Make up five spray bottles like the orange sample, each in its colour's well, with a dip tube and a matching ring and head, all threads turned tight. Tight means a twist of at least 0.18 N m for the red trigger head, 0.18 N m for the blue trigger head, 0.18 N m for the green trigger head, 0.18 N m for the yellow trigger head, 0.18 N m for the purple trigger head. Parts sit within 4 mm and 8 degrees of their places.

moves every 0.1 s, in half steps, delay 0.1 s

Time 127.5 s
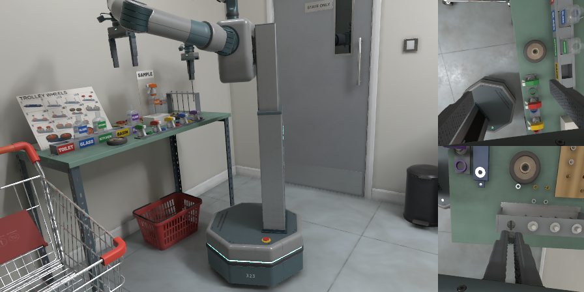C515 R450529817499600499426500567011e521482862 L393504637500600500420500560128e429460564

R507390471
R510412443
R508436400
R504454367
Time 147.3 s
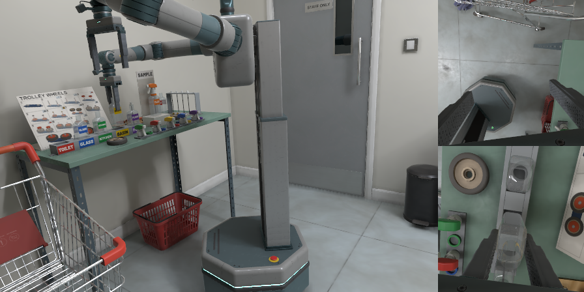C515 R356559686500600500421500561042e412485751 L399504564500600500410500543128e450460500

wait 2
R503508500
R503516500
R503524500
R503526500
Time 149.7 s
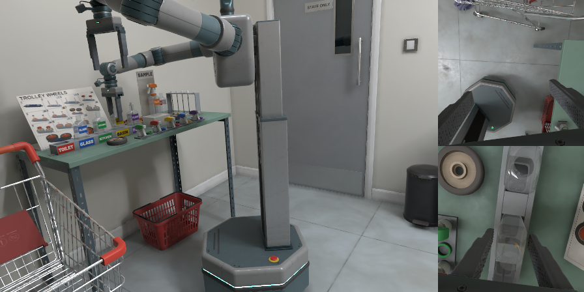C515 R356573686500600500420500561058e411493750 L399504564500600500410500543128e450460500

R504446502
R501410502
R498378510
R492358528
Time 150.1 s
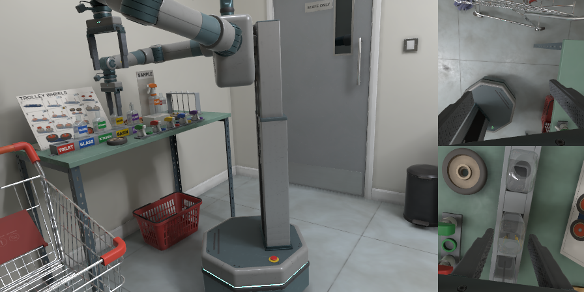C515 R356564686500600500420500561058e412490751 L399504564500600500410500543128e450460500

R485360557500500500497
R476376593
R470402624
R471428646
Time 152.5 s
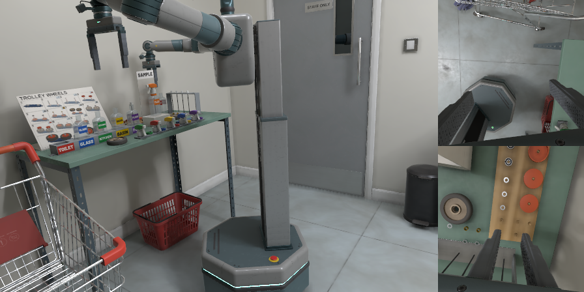C515 R389544823500600500420500560034e473480807 L399504564500600500410500543128e450460500

R602520629502500499496
R597518620
R583516603
R563510575
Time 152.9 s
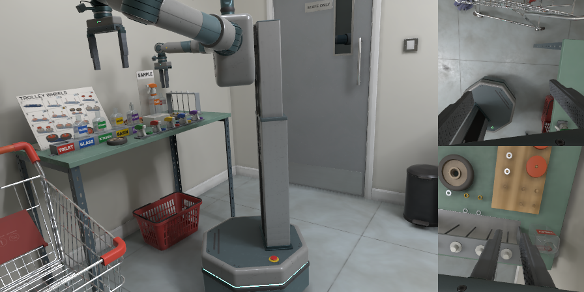C515 R404548843500600500420500560030e483482810 L399504564500600500410500543128e450460500

R541506549
R522502523
hold
hold
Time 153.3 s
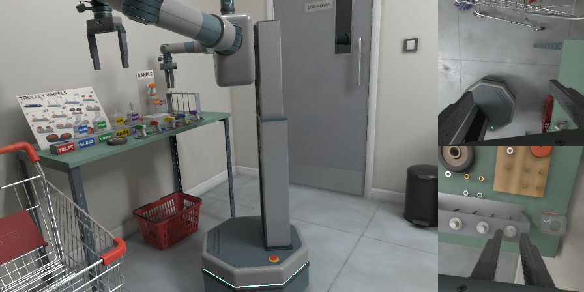C515 R409549849500600500420500560030e485482811 L399504564500600500410500543128e450460500

hold
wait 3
R503496495
R502496493
hold
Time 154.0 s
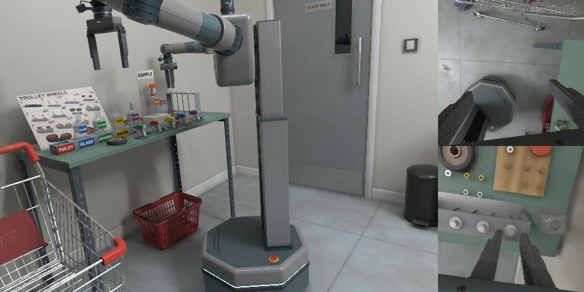C515 R409549849500600500420500560030e485482811 L399504564500600500410500543128e450460500

hold
hold
R503506497
R503516497500500500495
R502528496
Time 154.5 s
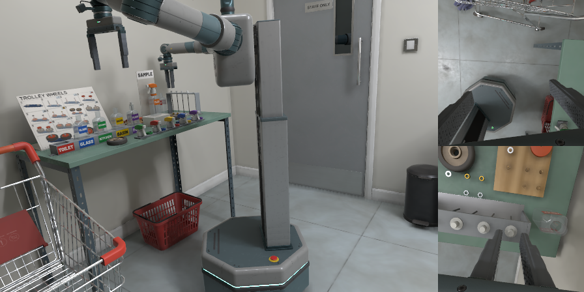C515 R409549849500600500420500560028e485483811 L399504564500600500410500543128e450460500

R500532497
R500530497
R502522499
R503512497
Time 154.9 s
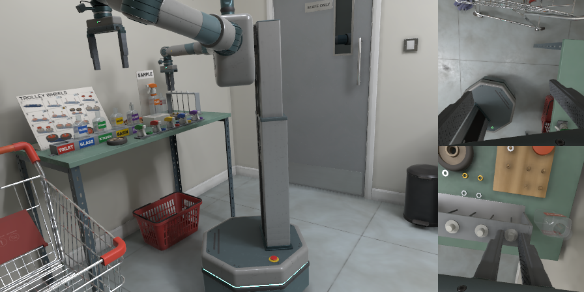C515 R409554848501600500420500560025e485483811 L399504564500600500410500543128e450460500

R503504497500500500482
hold
hold
hold
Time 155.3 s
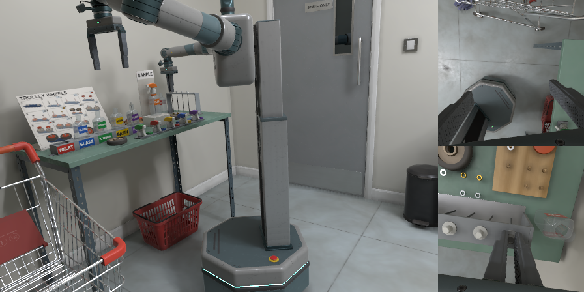C515 R409556848501600500420500560011e485484811 L399504564500600500410500543128e450460500

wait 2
R503494497
R503482497
R503462497
R502426499
R503390497
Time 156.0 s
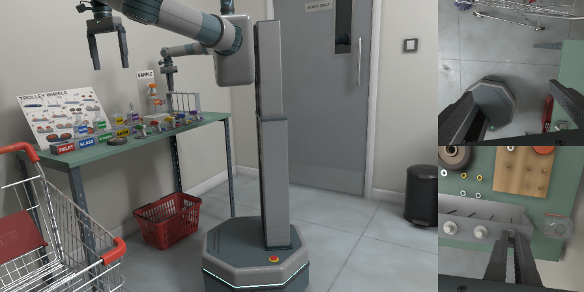C515 R409553848500600500420500560011e485483811 L399504564500600500410500543128e450460500

R502358496e486464493
R503342497
R503350497
R498370494
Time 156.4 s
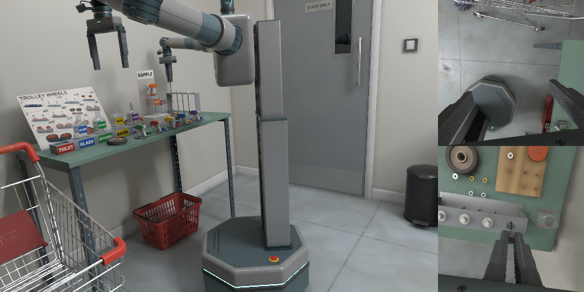C515 R409531848500600500420500560011e483477810 L399504564500600500410500543128e450460500

R479398481
R454420460
R423442432
R399456407
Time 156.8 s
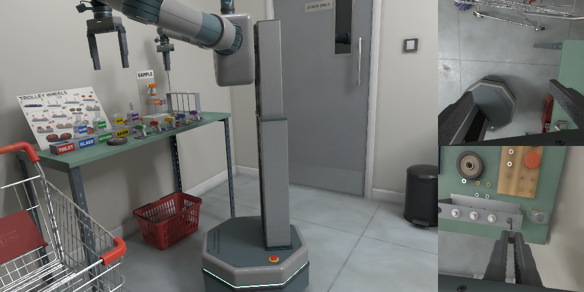C515 R404515845500600500420500560011e475472807 L399504564500600500410500543128e450460500

R388468387
R388476375
R396484365e420482460
R403488357500500503500
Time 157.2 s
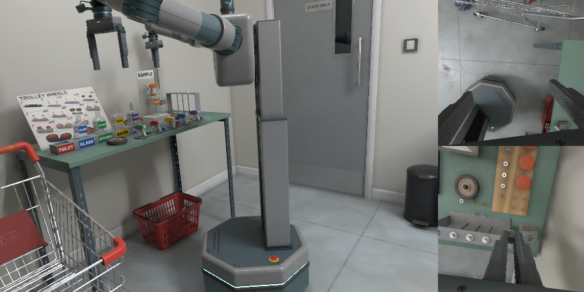C515 R387511828501600500420501560011e462469802 L399504564500600500410500543128e450460500

R413492351
R419492346
R428496341
R436496338
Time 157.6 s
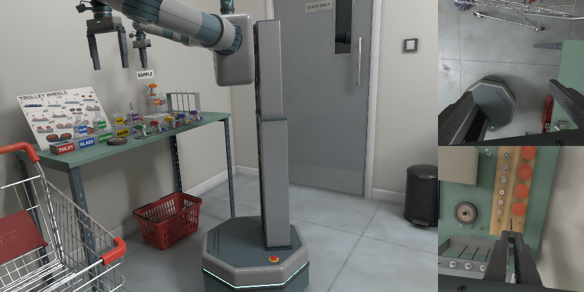C515 R374510808500600501420500560011e454468797 L399504564500600500410500543128e450460500

R444498336
R453498334
R460500330e433492447
R465498329e437478443
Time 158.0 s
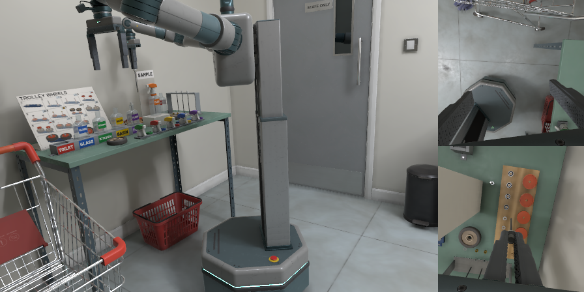C515 R363509782500600501420499560011e444468791 L399504564500600500410500543128e450460500

R469498328e439472439
R473498330e439476436
R478500329e433482428
R479500328
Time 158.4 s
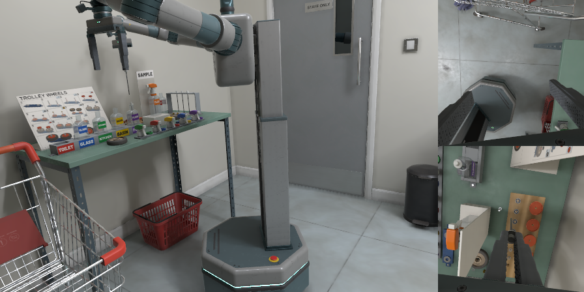C515 R357510755500600501420499560011e435464782 L399504564500600500410500543128e450460500

R479500328
R480502329
R480502329
R479502328
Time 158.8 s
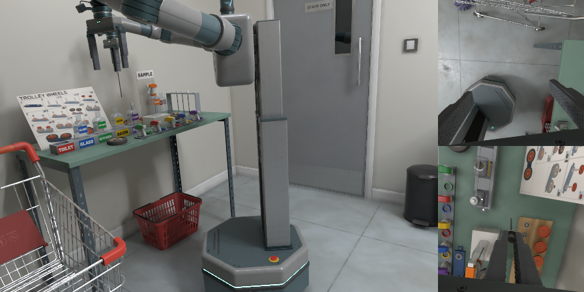C515 R353510724500600501420499560011e422462766 L399504564500600500410500543128e450460500

R478504329
R475506329
R472508331
R469508334
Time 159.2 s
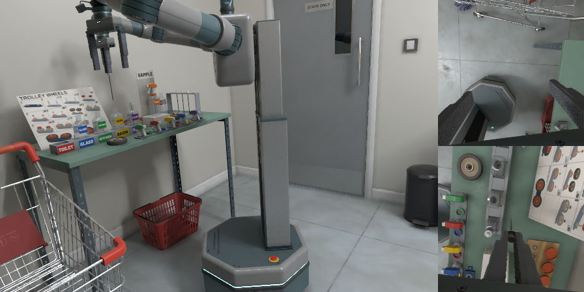C515 R349511700500600501420500560011e414461752 L399504564500600500410500543128e450460500

R465512342498500501500
R465514358
R472518391
R480520426
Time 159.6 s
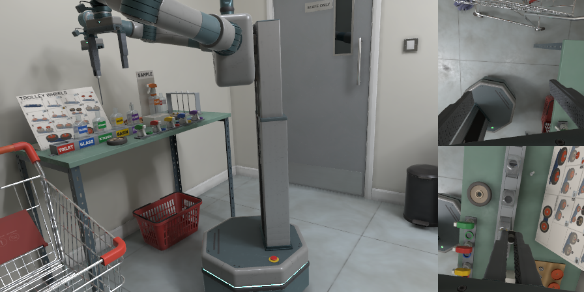C515 R343513674501600500420500560011e406461729 L399504564500600500410500543128e450460500

R489514462
hold
hold
hold
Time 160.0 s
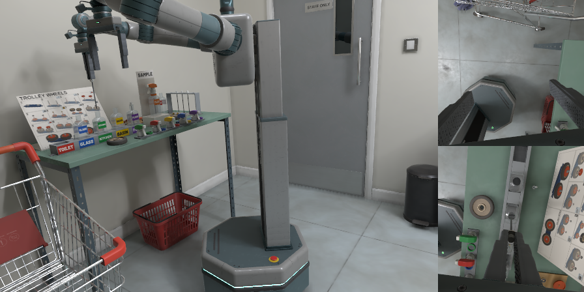C515 R340515664500600500420500560011e404462719 L399504564500600500410500543128e450460500

hold
hold
hold
hold
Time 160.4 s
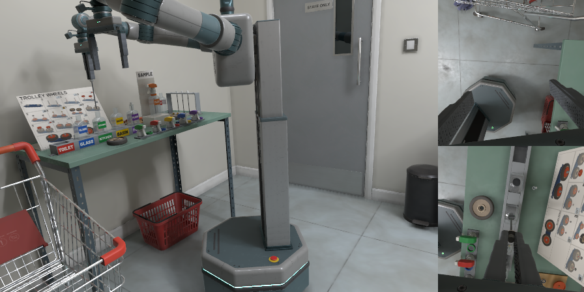C515 R340516664500600500420500560011e404463719 L399504564500600500410500543128e450460500

R504500507
hold
R504500507
hold
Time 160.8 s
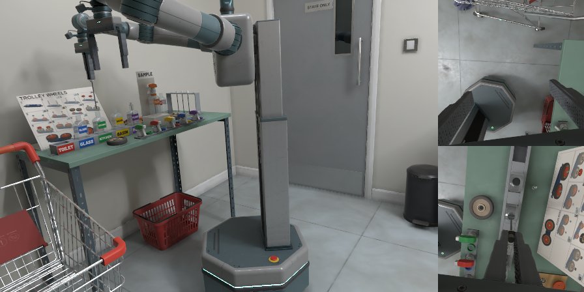C515 R340516664500600500420500560011e404463720 L399504564500600500410500543128e450460500

hold
hold
R503510503
R503524503
R503546503
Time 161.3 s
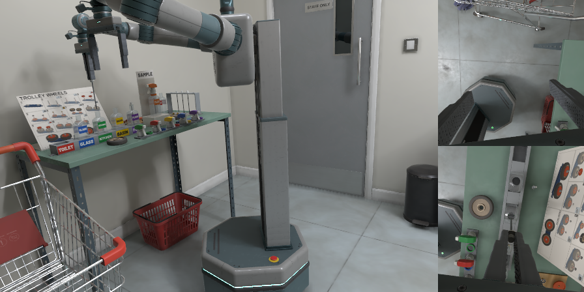C515 R340517664500600500420500560011e404464720 L399504564500600500410500543128e450460500

R503564503
R503590503
R503614503
R503628503e494568505
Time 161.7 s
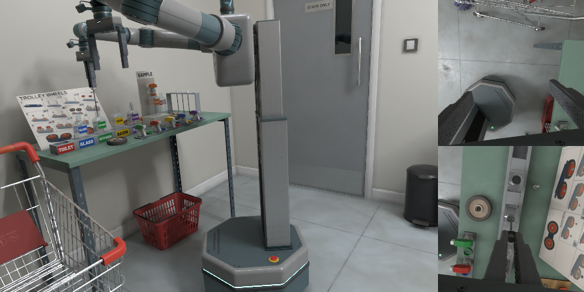C515 R340530665500600500420500560011e404471722 L399504564500600500410500543128e450460500

R504632502
R504612502
R505588503
R503558503
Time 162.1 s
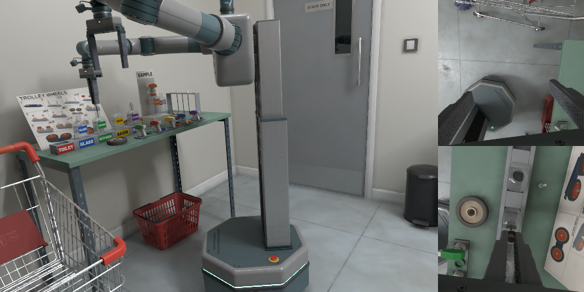C515 R340548665500600500420500560011e403479723 L399504564500600500410500543128e450460500

R503538503
R503520503
hold
hold
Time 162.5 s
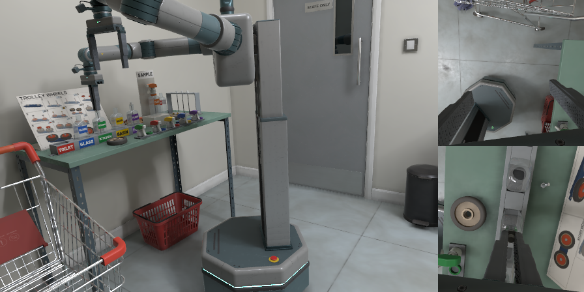C515 R340554665500600500420500560011e403483723 L399504564500600500410500543128e450460500

hold
R504498502500500500513
hold
hold
R501498502
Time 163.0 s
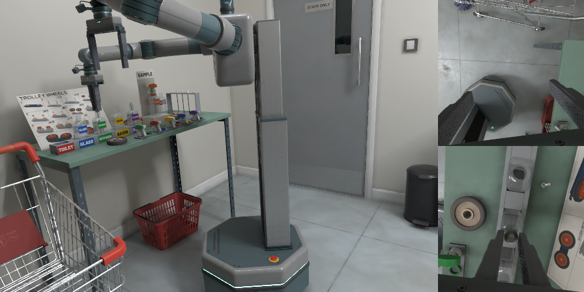C515 R341555665500600500420500560024e403483723 L399504564500600500410500543128e450460500

R501490502
R501476502
R512462505
R530452509500500500503
R561464517500500500507
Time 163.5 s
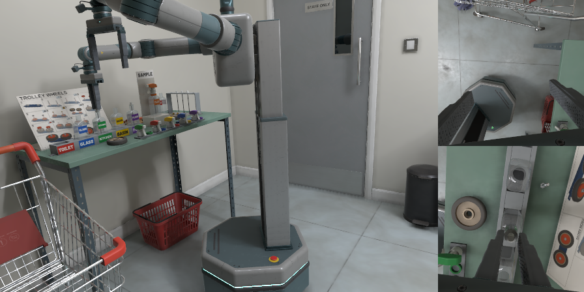C515 R341552665500600500420500560024e403482724 L399504564500600500410500543128e450460500

R596488525
R625520534500500500505
R641546539
R648566541499500498506
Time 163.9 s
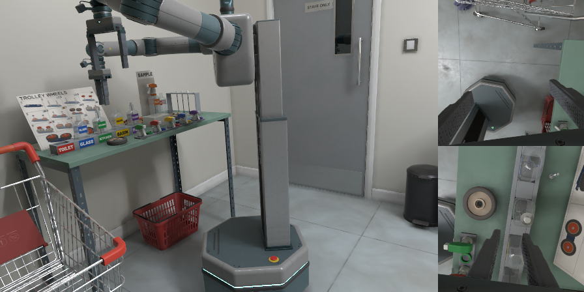C515 R355550668499600501420499560036e407481740 L399504564500600500410500543128e450460500

R650576540
R648584538499500496504
R646588538e537550573
R636592535500500497504e534552560
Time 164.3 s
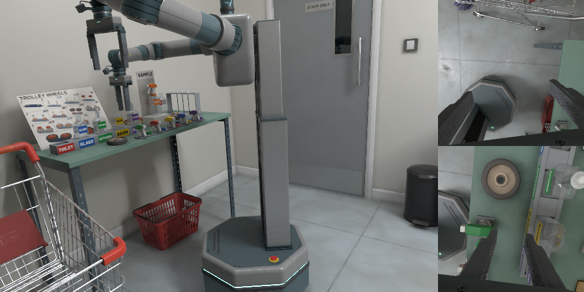C515 R378562675499600500420499560046e413488754 L399504564500600500410500543128e450460500

R619596531e530554545
R594590523
R562574516
R536550509
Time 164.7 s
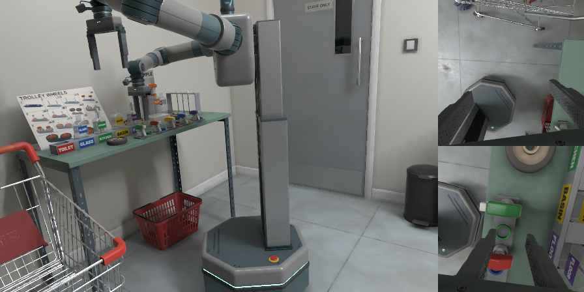C515 R395575679499600500420499560050e417494760 L399504564500600500410500543128e450460500

hold
R507510502
hold
hold
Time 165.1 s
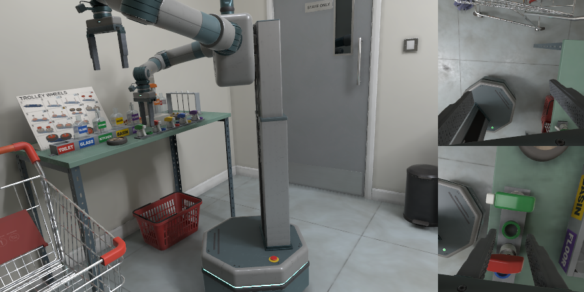C515 R399582680500600500420500560050e418498761 L399504564500600500410500543128e450460500

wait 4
R500500500
hold
hold
hold
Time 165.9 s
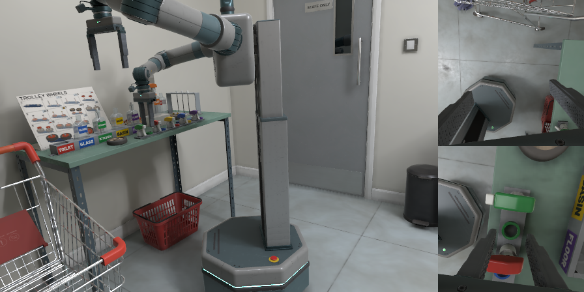C515 R399582680500600500420500560050e418499761 L399504564500600500410500543128e450460500

R503512500
R503528500500500500497
R504544502
R503552503
R503546503
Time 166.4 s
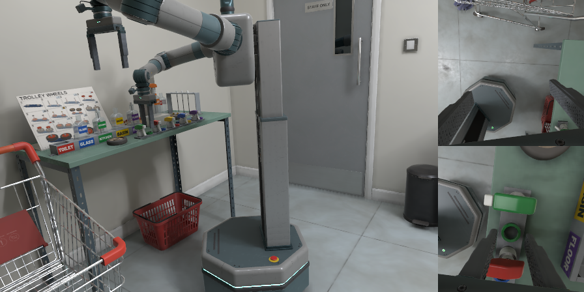C515 R399587680500600501420500560047e418502760 L399504564500600500410500543128e450460500

R501534502498500501500
R503520500
R503510500498500501497
hold
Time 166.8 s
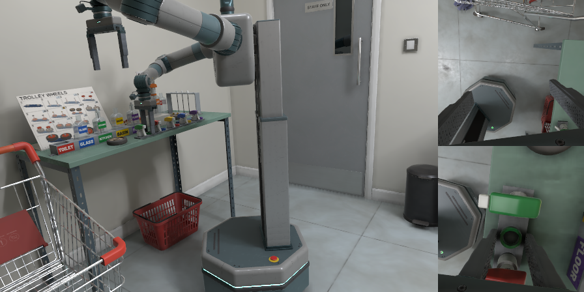C515 R399592680500600500420500560047e419505760 L399504564500600500410500543128e450460500

R501498502500500500485
hold
hold
hold
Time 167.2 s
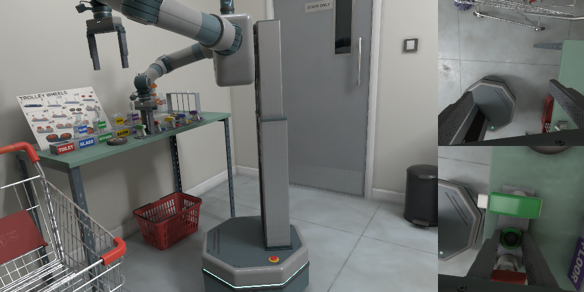C515 R399593680500600500420500560036e419505760 L399504564500600500410500543128e450460500

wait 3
R503486500
R500470500
R497438500
R489410499e489444499
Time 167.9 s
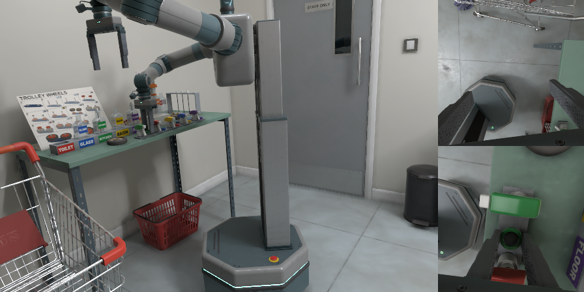C515 R399589680500600500420500560036e419503760 L399504564500600500410500543128e450460500

R471386493e482426491
R446376488
R421380480
R400390474
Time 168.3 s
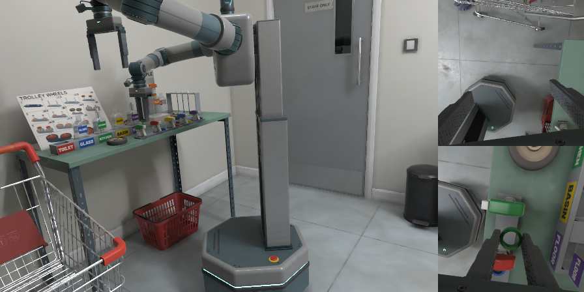C515 R391571678500600500420500560036e416491758 L399504564500600500410500543128e450460500

R384402469
R375414468
R369422468
R368428466
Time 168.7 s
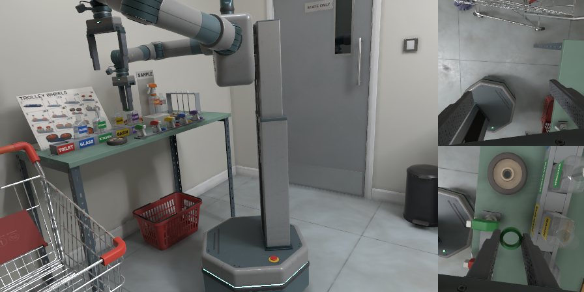C515 R372556673501600500420501560036e410484748 L399504564500600500410500543128e450460500

R364432465
R365442466
R376464470
R396488475
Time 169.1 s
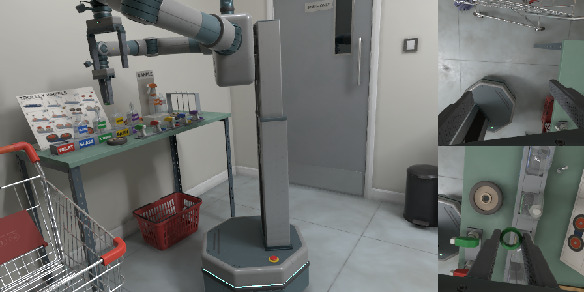C515 R350547667502600500420501560036e405479732 L399504564500600500410500543128e450460500

R428512485
R458524493
R482522500
hold
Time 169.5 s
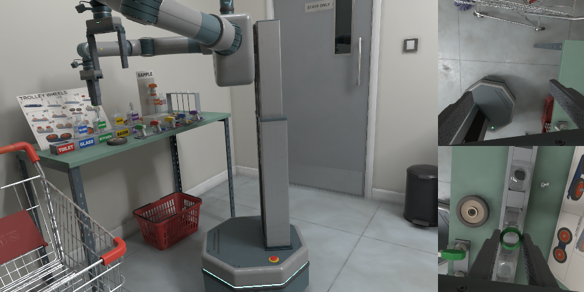C515 R341549664501600500420500560036e403481723 L399504564500600500410500543128e450460500

R500504503
hold
hold
hold
R503510503
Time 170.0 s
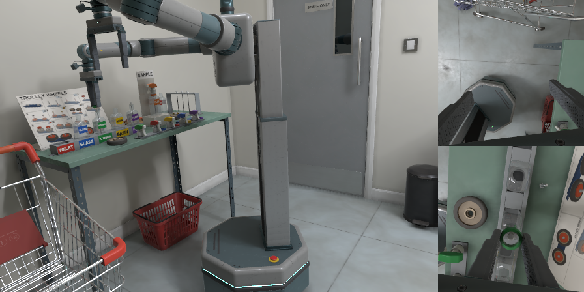C515 R340550664500600500420500560036e403481723 L399504564500600500410500543128e450460500

R505520503
R505526503
R504526505
R503526503
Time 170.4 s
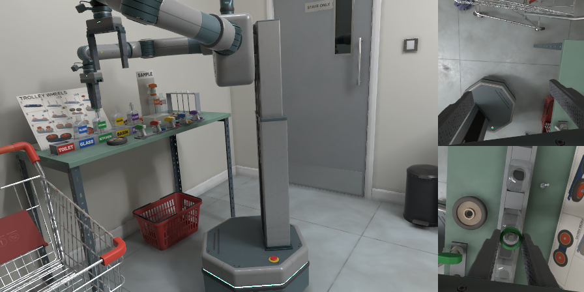C515 R340552665500600500420500560036e403482723 L399504564500600500410500543128e450460500

R503526503
R504532502
R504538502
R504538502
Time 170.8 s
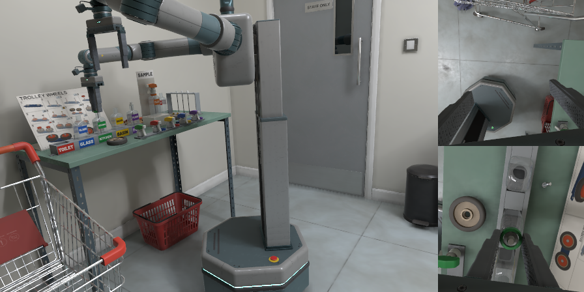C515 R340557665500600500420500560036e403485723 L399504564500600500410500543128e450460500

R501530502
R501518502
hold
hold
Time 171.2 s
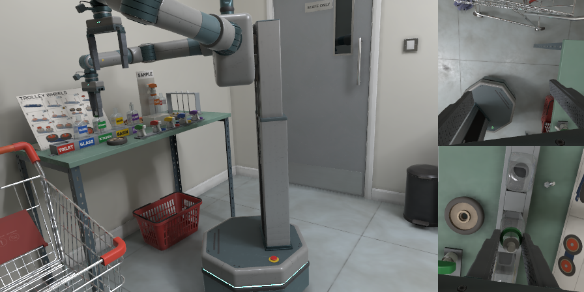C515 R340563665500600500420500560036e403488723 L399504564500600500410500543128e450460500

hold
R503500503500500500512
hold
hold
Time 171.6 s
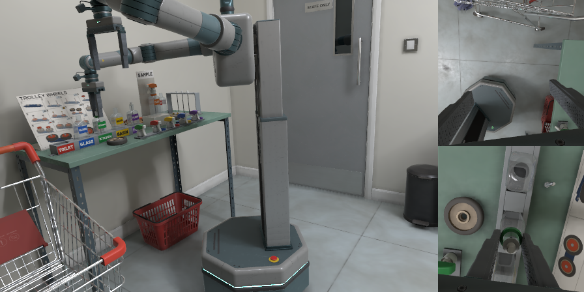C515 R340563665500600500420500560048e403488723 L399504564500600500410500543128e450460500

hold
R504488502
R504474502
R504448502
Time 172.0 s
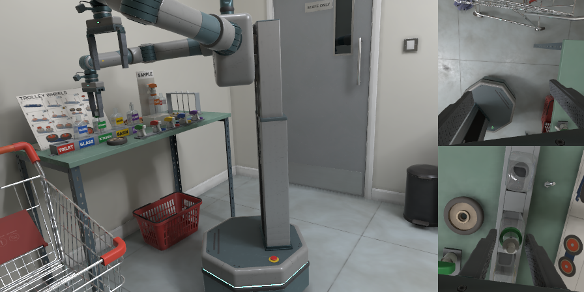C515 R340563665500600500420500560048e403488723 L399504564500600500410500543128e450460500

R504418502
R513404503500490500500
R529410504500474500500
R555438507500452500500
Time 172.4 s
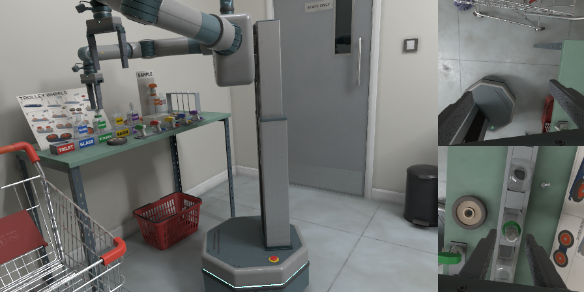C515 R342549665500600500418500557048e403481725 L399504564500600500410500543128e450460500

R579474507500430500500
R599510509499414498500
R611538509499404498500
R616558508499398498500e517530564
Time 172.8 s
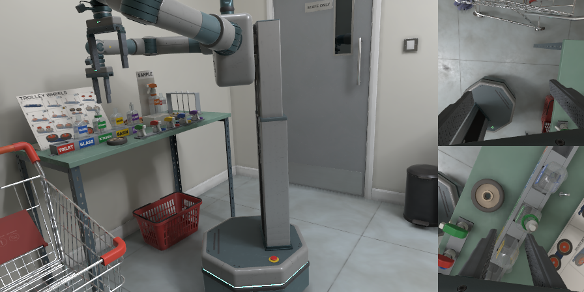C515 R355548666499600500402499518048e406480735 L399504564500600500410500543128e450460500

R619570508499396498500
R619578508500396497500
R619582508500396497500
R611580509502402499500
